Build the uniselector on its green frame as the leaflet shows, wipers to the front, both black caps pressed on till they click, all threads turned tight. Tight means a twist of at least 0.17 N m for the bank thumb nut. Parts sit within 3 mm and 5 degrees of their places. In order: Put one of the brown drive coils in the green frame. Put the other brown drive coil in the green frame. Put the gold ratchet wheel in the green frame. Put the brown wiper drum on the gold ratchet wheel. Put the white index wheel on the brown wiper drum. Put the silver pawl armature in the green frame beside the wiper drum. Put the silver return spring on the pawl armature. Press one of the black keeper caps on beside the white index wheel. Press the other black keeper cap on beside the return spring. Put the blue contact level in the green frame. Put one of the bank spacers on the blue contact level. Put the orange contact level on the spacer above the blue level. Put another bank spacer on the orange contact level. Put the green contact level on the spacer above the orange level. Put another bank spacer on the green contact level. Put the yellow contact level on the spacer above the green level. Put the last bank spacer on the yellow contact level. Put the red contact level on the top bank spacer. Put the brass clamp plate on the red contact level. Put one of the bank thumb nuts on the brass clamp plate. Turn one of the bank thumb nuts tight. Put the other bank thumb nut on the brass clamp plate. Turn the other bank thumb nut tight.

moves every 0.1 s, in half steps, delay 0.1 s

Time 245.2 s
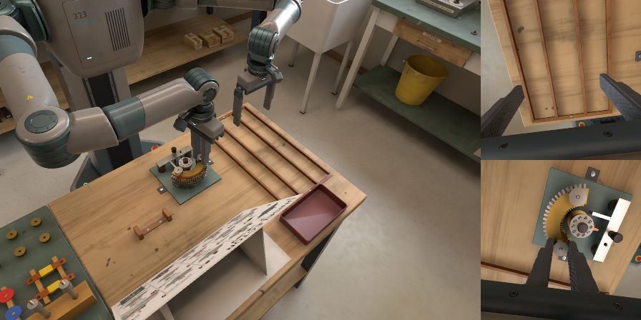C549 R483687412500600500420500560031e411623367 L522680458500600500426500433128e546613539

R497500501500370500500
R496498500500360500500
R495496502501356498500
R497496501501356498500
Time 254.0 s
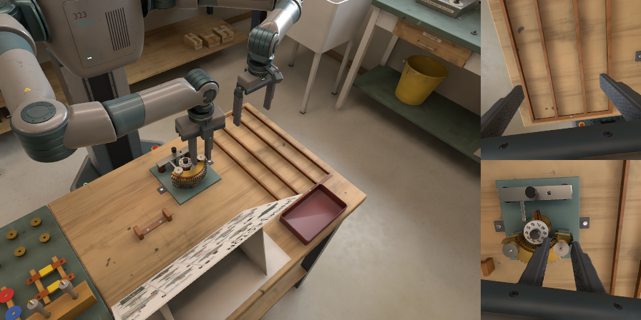C549 R483687412500600500573500568035e411617367 L522680458500600500426500433128e546613539

R497498501500356500500
R497498501500362500482
R497498501500402500500
R498498499500446500500
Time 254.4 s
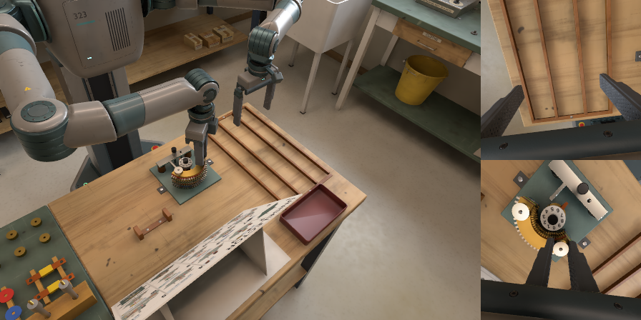C549 R483687412500600500505500600024e411617367 L522680458500600500426500433128e546613539

hold
R498498499501502498491
R498498499501546498500
R498498499500592500500
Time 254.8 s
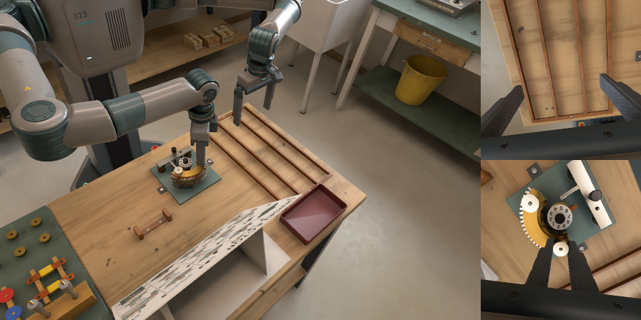C549 R483687412500600500503500600024e411617366 L522680458500600500426500433128e546613539

R498498499500626500500e500498500
R498498499500640500500
R498498499500644500500
R496498499500644500500
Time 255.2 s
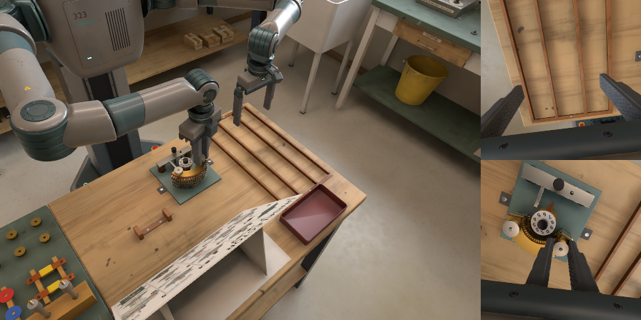C549 R483687412500600500571500571024e411617367 L522680458500600500426500433128e546613539

R496498499500644500500
R496498499500644500500
R496498499500646500500
R496498499500646500500
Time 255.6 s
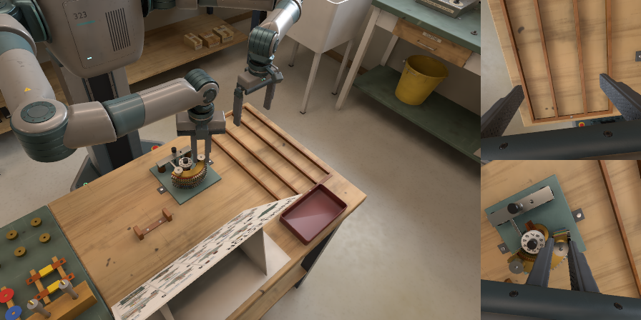C549 R483687412500600500600500495024e411618366 L522680458500600500426500433128e546613539

R496498499500646500500
R496498499500644500500
R496498499500644500500
R496498499500644500500
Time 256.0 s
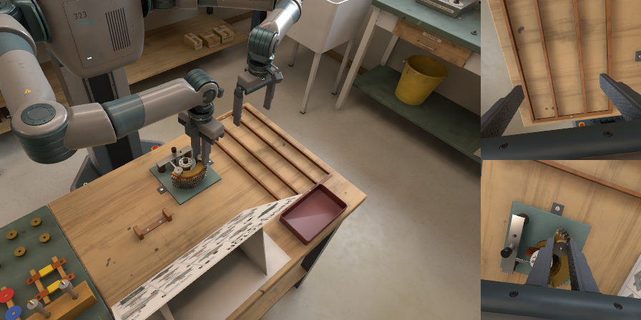C549 R483687412500600500564500423024e410619366 L522680458500600500426500433128e546613539

R497500501500646500500
R498500499500642500500
R498498499500490500500
hold
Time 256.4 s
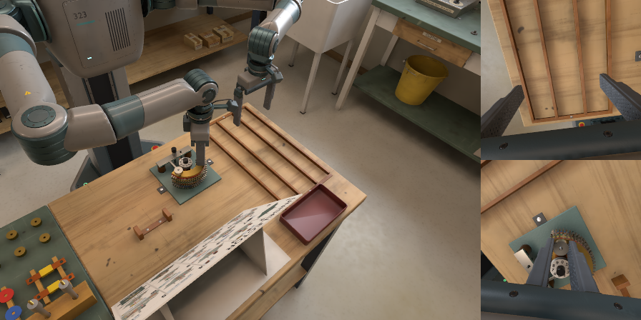C549 R483687412500600500498500400023e410620366 L522680458500600500426500433128e546613539

hold
hold
hold
R496498500500518500500
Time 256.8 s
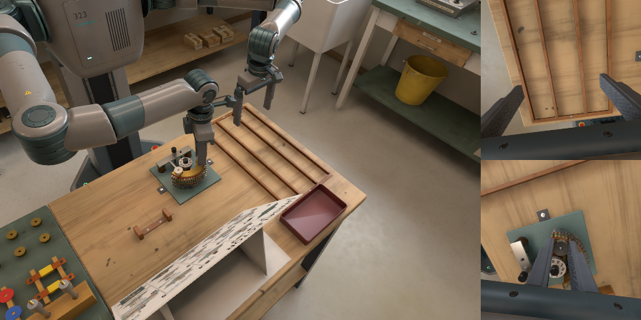C549 R483687412500600500530500405023e410619366 L522680458500600500426500433128e546613539

R496498500500542500500
R496498500500562500500
R497498501500564500500
R498498499500554500500
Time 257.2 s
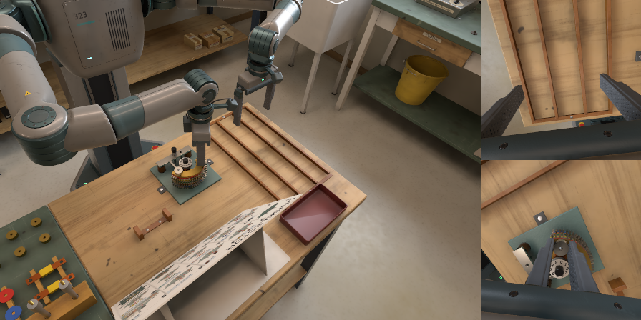C549 R483687412500600500503500400023e410620366 L522680458500600500426500433128e546613539

R498498499500540500500
R497498501500492500500
hold
hold
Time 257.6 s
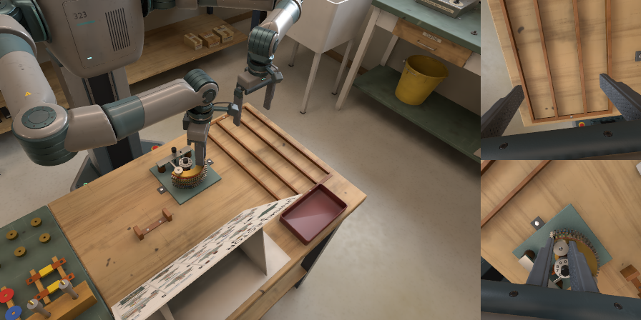C549 R483687412500600500495500400024e410620366 L522680458500600500426500433128e546613539

hold
hold
R496498500500498500511
hold
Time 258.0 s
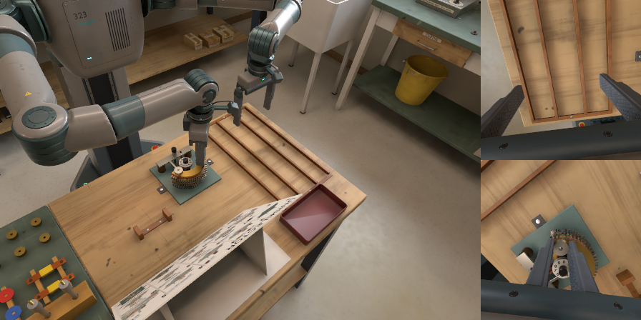C549 R483687412500600500498500400025e410620366 L522680458500600500426500433128e546613539

hold
R498498499
R498496499
R498484499
R496470499
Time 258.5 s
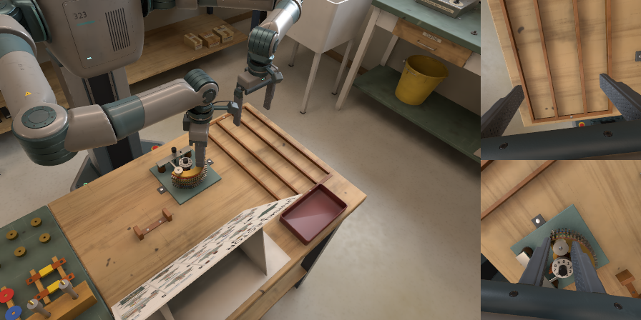C549 R483687412500600500499500400034e410620366 L522680458500600500426500433128e546613539

R489448494
R480430484498500499526
R466410472
R455400462
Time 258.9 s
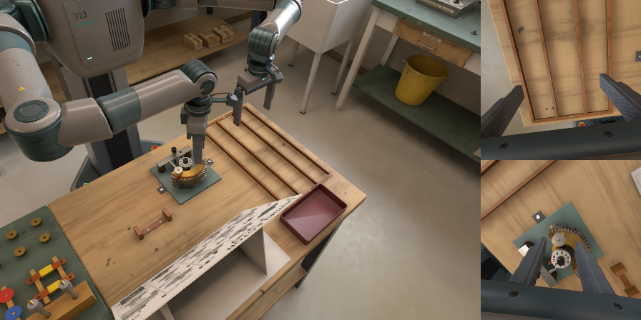C549 R480677409500600500499500400060e408614365 L522680458500600500426500433128e546613539

R450404458
R453418461
R464446470502500501500
R475468480
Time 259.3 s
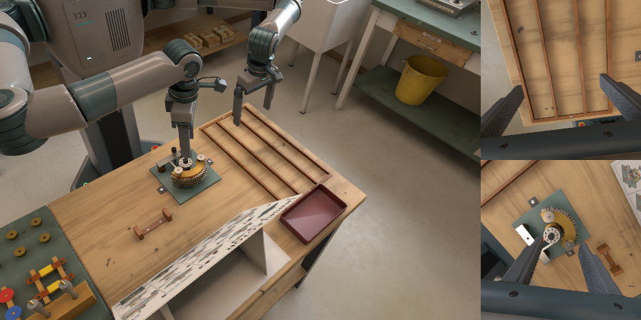C549 R473662403501600500499500400060e400606360 L522680458500600500426500433128e546613539

hold
R491494495
hold
hold
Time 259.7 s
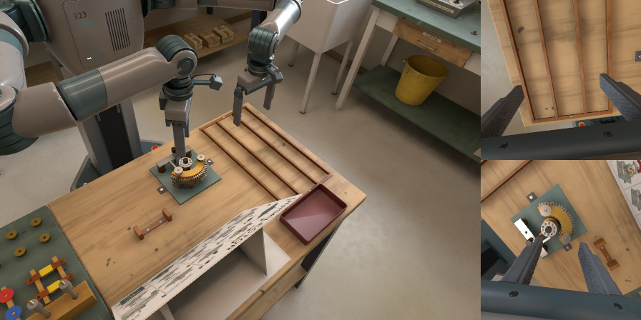C549 R472661401500600501499501400060e398605359 L522680458500600500426500433128e546614539

R497498501
hold
hold
hold
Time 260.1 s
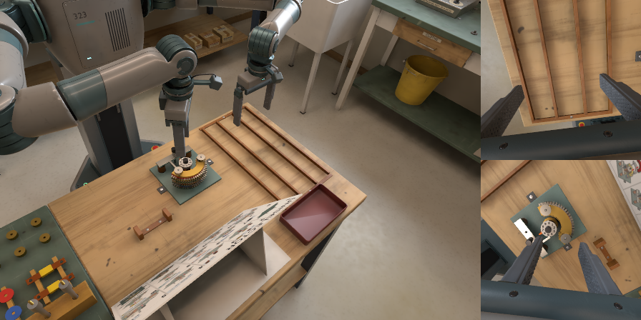C549 R472661401500600500499500400060e398605359 L522680458500600500426500433128e546613539

R497498501
hold
hold
hold
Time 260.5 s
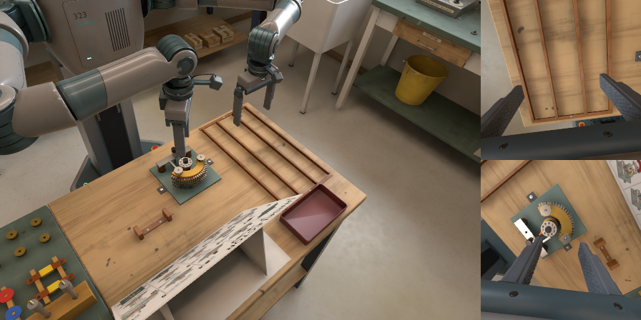C549 R472661402500600500498500400060e398605359 L522680458500600500426500433128e546613539

done
